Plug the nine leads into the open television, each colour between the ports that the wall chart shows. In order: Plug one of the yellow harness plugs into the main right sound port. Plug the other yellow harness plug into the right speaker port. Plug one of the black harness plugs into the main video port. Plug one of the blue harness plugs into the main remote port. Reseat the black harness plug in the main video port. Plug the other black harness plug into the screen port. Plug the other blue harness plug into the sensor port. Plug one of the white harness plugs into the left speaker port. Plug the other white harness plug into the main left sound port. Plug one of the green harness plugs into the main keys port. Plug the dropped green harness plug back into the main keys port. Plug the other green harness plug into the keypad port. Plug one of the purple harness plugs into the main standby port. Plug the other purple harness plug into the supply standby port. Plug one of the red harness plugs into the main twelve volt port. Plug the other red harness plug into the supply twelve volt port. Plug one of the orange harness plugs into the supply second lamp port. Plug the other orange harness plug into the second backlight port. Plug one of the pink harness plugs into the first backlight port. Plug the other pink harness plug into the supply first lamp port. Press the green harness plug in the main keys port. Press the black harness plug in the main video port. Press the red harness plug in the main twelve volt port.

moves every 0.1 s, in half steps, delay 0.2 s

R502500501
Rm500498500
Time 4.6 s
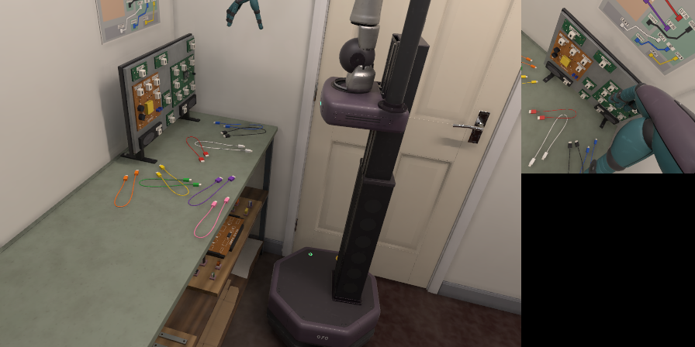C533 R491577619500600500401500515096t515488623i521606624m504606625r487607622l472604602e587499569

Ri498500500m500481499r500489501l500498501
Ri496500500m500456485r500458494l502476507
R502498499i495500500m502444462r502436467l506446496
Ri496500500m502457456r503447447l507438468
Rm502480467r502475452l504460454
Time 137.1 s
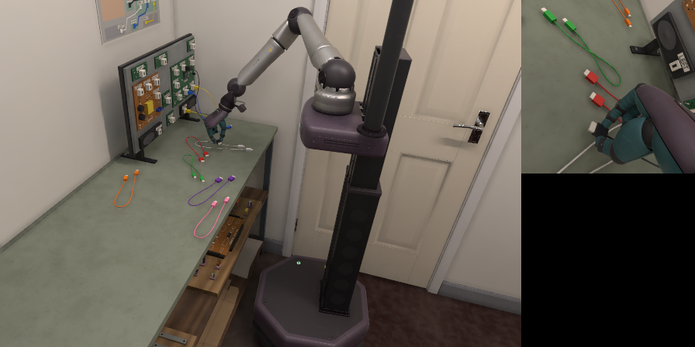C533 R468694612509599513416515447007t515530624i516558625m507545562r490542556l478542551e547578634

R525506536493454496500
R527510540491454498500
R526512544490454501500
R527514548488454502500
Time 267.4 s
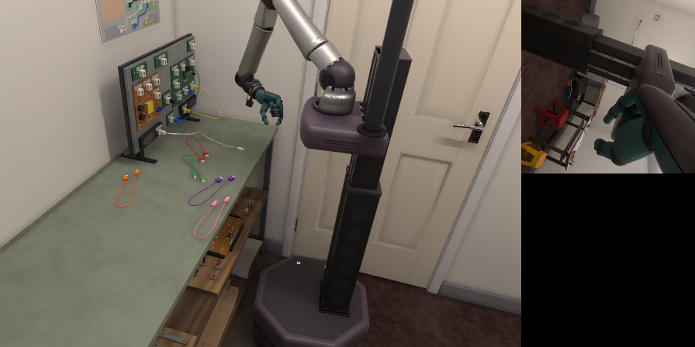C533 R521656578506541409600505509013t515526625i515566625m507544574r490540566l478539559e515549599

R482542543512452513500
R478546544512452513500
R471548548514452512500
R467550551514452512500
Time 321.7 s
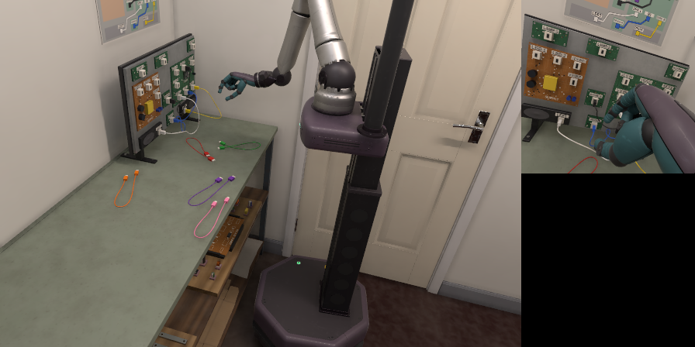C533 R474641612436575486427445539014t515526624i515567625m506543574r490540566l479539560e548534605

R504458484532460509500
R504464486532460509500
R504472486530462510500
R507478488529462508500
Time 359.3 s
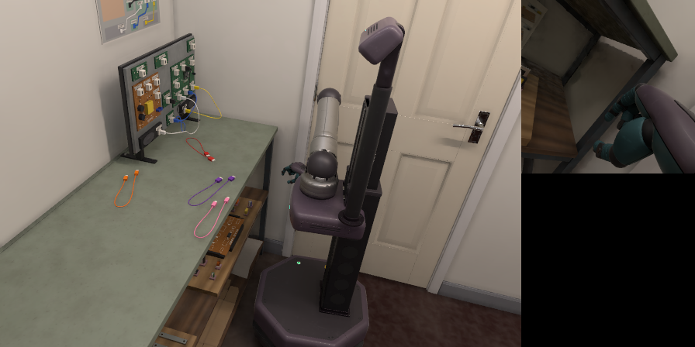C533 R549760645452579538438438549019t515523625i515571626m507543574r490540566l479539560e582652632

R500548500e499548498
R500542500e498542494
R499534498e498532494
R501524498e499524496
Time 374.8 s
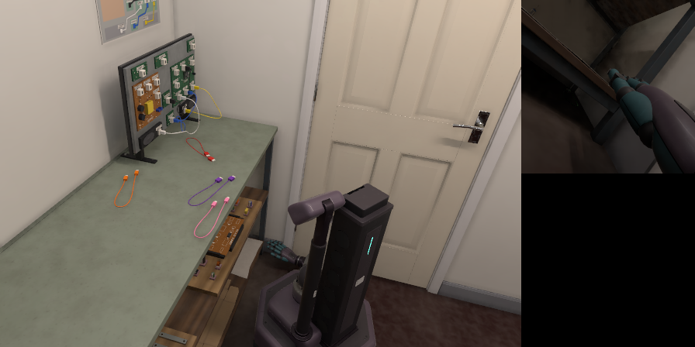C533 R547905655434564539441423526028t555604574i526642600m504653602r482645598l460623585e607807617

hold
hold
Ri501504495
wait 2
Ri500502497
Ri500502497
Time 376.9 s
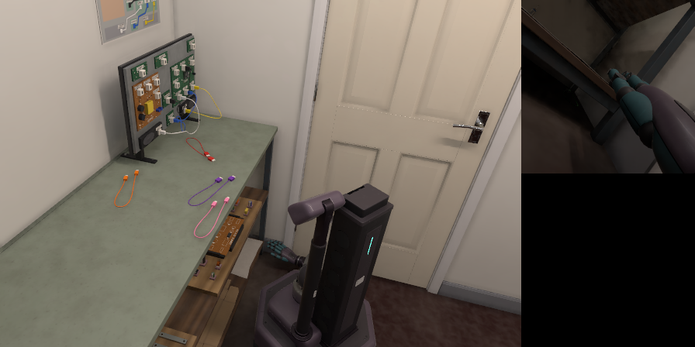C533 R547905655434564539441423526029t555604574i527644596m504653602r482645598l460623585e607807617

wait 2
Rt501500500
Rt503498502i502500500m500501499
Rt508494504i504501498m500502498r499501499l499500500
Rt510490508i506502497m501503497r497502497l496500499
Rt508490508i506502497m501503497r495503496l493501497
Rt505490508l492501497
Rt503493505
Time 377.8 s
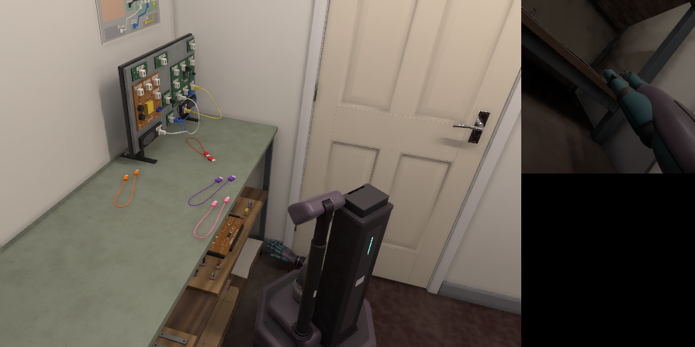C533 R547905655434564539441423526038t564597579i531645594m505656599r480646596l458623585e607807617

Rt500498502
Rt501499501
Rt502498501i499490511m500491510r501491510l501493509
Ri498488513m500488512r501488513l502491510
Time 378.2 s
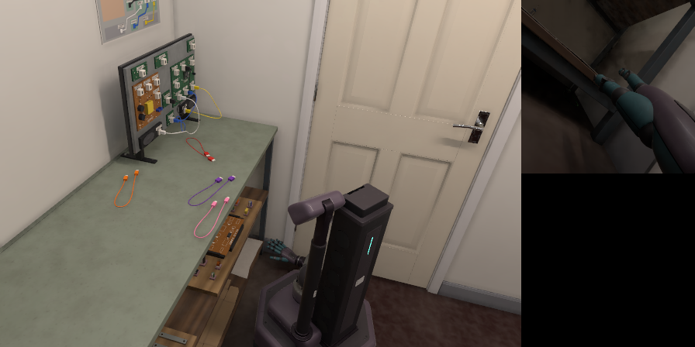C533 R547905655434564539441423526046t566590586i534646593m505656599r477648593l451624582e607807617

Ri498487513
Ri499494506m500494505l502493506
Ri500497503m500503496r501495504
Rm500504496
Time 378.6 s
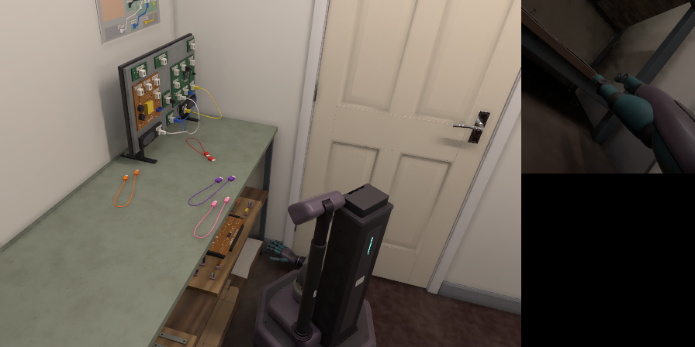C533 R547905655434564539441423526035t568588587i533633606m505642614r478637606l453615592e607807617

Rm500504496
Rm500504496
hold
Rm500504496
Rm500504496
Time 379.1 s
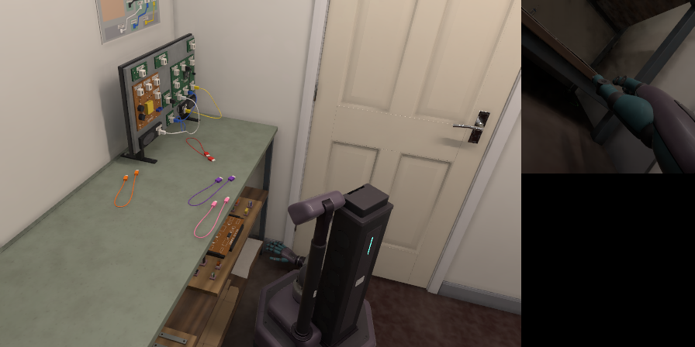C533 R547905655434564539441423526034t568588587i533632608m505641615r479633609l454612595e607807617

Rm500508492
Rr500498502l500499501
Rt498502499i499498501m500505495r500496503l501497502
Rt497502499i499496502m500500499r501494504l501496503
Rt497502499i499495503m500499501r501493504l501495503
Rt502499500i499494504m500505495r501493504l501493504
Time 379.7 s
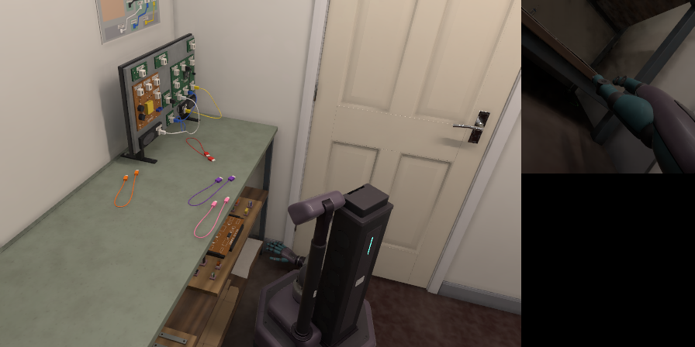C533 R547905655434564539441423526034t568588586i532630609m505645612r479630611l454610596e607807617

Ri498488507m500503496r501488506l502491505
Ri498489506r501488506l503490505
Ri499489505m500502497r501488505l503490504
Ri499489504m500503497r502488504l503491503
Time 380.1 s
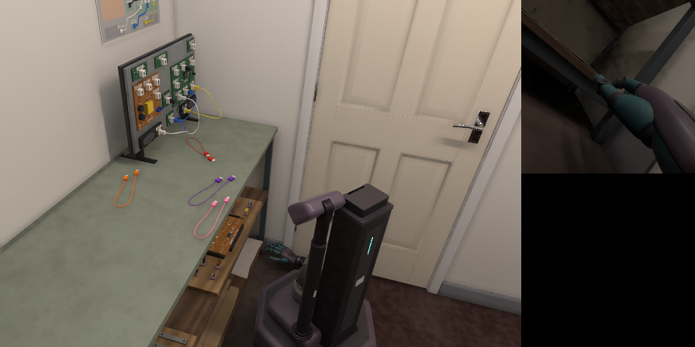C533 R547905655434564539441423526029t569588586i531620615m505644612r481619617l456601601e607807617

Ri499489504r502488504l502490503
Ri498488503r502487503l503490503
Ri498488503m500508492r501488502l502490502
Ri498489502r501489501l503491501
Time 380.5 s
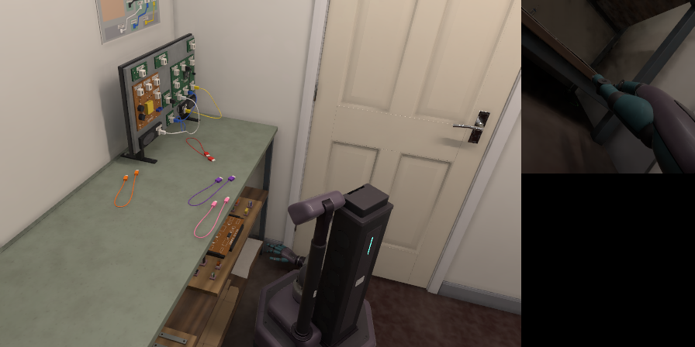C533 R547905655434564539441423526022t569588586i529607620m505644613r483604623l460589605e607807617

Ri499488501m500507492r501488501l502491500
Ri499489500m500505494r501488500l502491500
Ri499489500m500504494r501488500l502491500
Ri498488500r501488499l503491499
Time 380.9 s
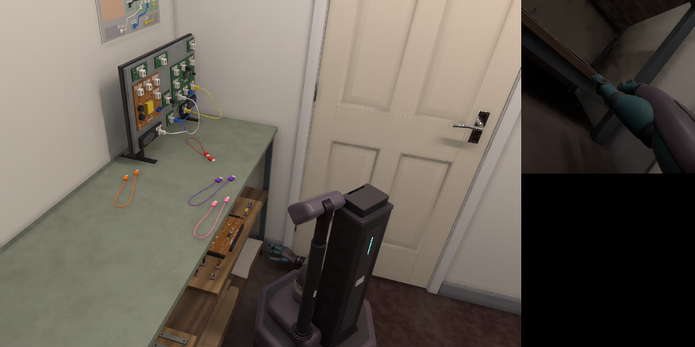C533 R547905655434564539441423526018t569588586i527592623m505651606r484589624l463577607e607807617

Ri498488499m500505494r502488498l503491499
Ri498489498m500505494r502489498l502491498
Ri499490498r502489497l502491498
Ri499490497r501489497l502492497
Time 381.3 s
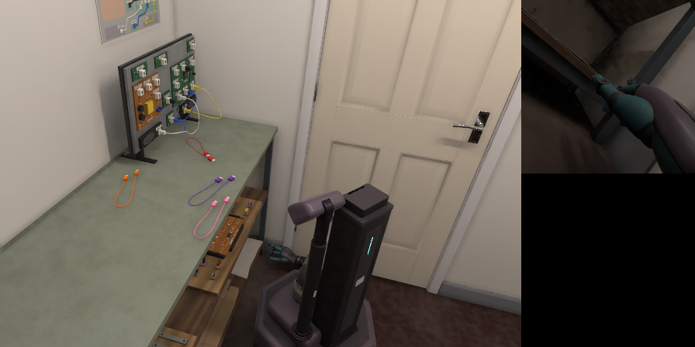C533 R547905655434564539441423526013t569588586i525577622m505654602r486574623l466566606e607807617

Ri499490497r501490496l502492497
Ri499490496r501492497l502493497
Rt499500500i500499500m500499501r500499500l500499500
Rt498501500i500498500m500498502r500498499l500499500
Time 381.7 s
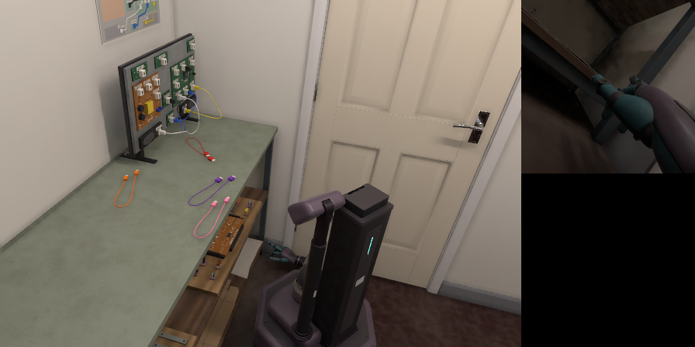C533 R547905655434564539441423526008t569588586i523565619m505657598r487561619l469555603e607807617

Rt498501500i499497499m500497503r500497499l501499499
Ri500503501m500496504r499504502l499504501
Rt500500499i504532505m500492509r497529507l493527505
Rt502499500i507553501m500487513r493559500l488544501
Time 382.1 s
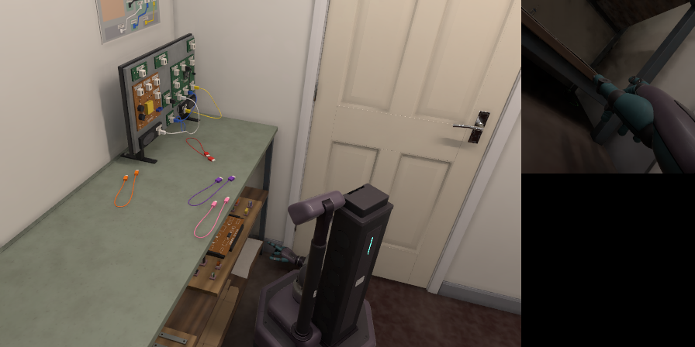C533 R547905655434564539441423526004t567589586i523561617m505654601r488557618l470553602e607807617

Ri508558491m500487512r494557494l487548493
Rt502499500
Ri503519490r498521490l495515492
Rt500500501
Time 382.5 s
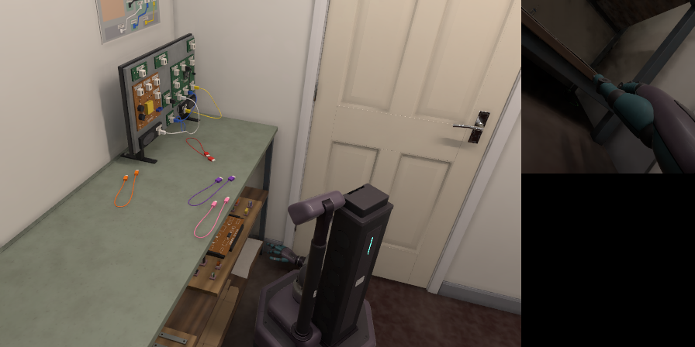C533 R547905655434564539441423526026t569588586i530618617m505641614r481615619l457601602e607807617

Rl499502498
hold
Rt499500500
hold
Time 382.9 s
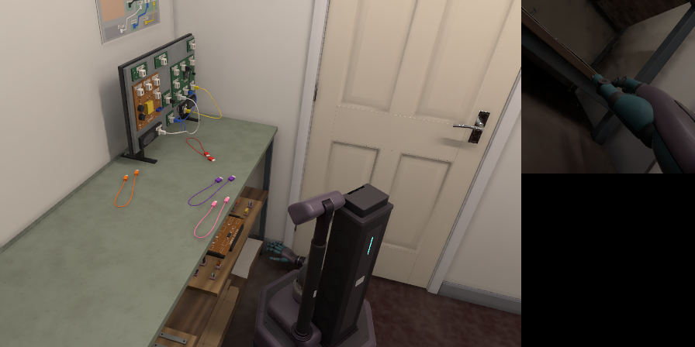C533 R547905655434564539441423526031t569588587i532629610m505639616r480630612l454610596e607807617

hold
R489516493497500497500
R477534486496498493500
R468550478493496492500
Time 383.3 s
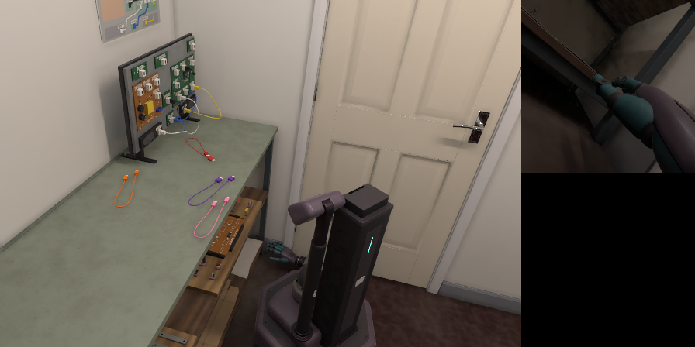C533 R547905655434564539441424526031t568588587i532629610m505639616r480630611l454610596e607807617

R464554477491496490500
R465556475491496490500
R463556475491496490500
R465558475491496490500
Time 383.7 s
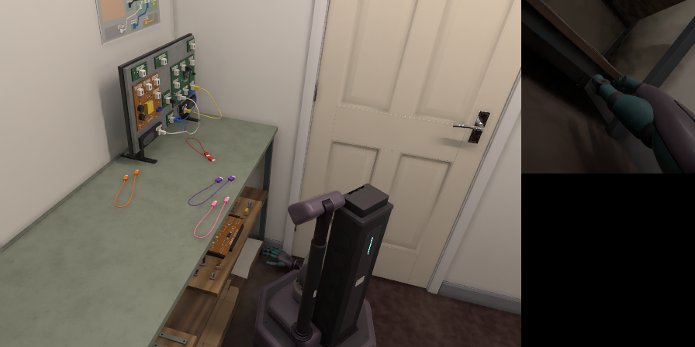C533 R541914652436569534437428529031t568588587i532629610m505639616r480630611l454610596e603812619

R462556478491496490500
R444546494490496488500m503495504
R424536512491496484500m505488510
R405522531490496480500m511481516
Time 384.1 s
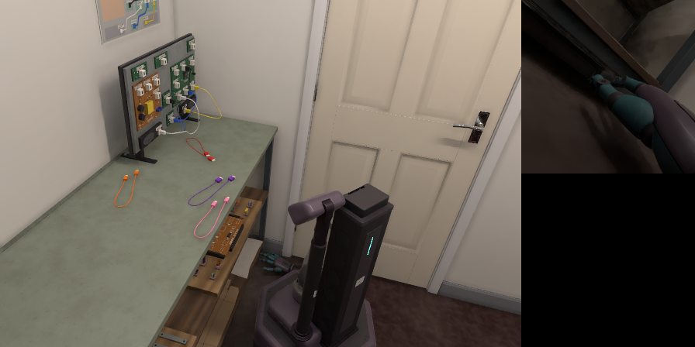C533 R539922648437571532437429531038t568588587i532629610m497652603r480630611l454610596e601819619

R500498500500500500500i500504497m513480519r499505496l499503497 B500500500
R504506499m513481516 B500500500
R502514493492496488500m509485511
Rm509486510
